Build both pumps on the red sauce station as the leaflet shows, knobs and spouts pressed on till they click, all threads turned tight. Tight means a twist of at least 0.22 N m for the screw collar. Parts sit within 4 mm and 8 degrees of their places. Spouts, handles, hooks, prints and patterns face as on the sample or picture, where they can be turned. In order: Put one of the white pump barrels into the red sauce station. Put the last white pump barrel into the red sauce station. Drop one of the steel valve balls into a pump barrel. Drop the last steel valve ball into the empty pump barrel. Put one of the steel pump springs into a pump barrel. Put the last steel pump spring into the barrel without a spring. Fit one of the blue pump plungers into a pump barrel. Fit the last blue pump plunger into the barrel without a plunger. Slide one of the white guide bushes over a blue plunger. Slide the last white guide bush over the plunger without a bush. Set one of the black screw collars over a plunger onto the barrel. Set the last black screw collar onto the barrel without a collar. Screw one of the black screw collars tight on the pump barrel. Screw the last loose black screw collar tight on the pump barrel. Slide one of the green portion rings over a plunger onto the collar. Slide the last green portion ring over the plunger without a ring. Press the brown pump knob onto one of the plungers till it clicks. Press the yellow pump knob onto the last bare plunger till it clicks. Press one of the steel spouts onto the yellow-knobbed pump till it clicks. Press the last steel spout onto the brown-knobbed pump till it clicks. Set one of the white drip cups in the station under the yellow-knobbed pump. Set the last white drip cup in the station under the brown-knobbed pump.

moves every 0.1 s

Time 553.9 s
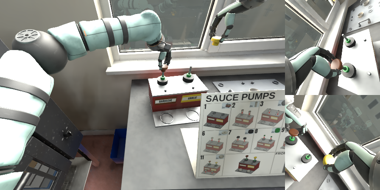C543 R567534359500600500477500597031t513516605i520559606m505560605e587514269 L520562363500600501435501424030t513483604i521440605m505441605e441521306 E513531

Lt501484497i499508499m500507498
L500496498t501486498i499507499m500506498
Lt501488498i499506499
Lt501489498m500505498
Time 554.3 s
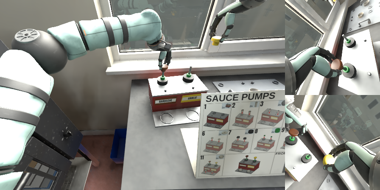C543 R567534359500600500477500597031t513516605i520559606m505560605e587514269 L520562363500600501435501424032t513484605i521440606m505441605e441521305 E513531

Lt501490498i499505499
R498500498 L499498499t501486497i499507498m500506498
R492506501500503500500 L499502499t503473492i498513496m500512495
R485513505500506500500 L499506498t502474492
R479520509500509500500 Lt501491499i499504500m500504499
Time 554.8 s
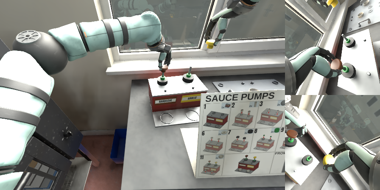C543 R563538362499600500483500598031t513516605i520559606m505560605e585515270 L520563363500600501435501424030t513484605i521440605m505441605e441521306 E513531

R477525511500512500500 L499504499500501500500t500501500i500499500m500499500
R479526510500510501500 L499504500500500500500t500502500i500498500m500498500
R483523508500507501500 L499501500t500503500i500498500m500498500
R489521505500506500500 L498486500t500502500i500498500m500497500
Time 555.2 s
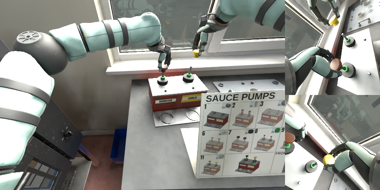C543 R554549366499600499497501600031t513516605i520559606m505560605e581518273 L520563363500600501435501424037t513487605i521437606m505439605e441522306 E513531

R492518501501505500500 L495472502t500491499i499504500m501502500
R496509498 L485471510500504500500t502474494i498513497m500511497
L475478518499507500500t504461485i497520494m500518493
L473488519498507499500t500501501i500501500m500499501
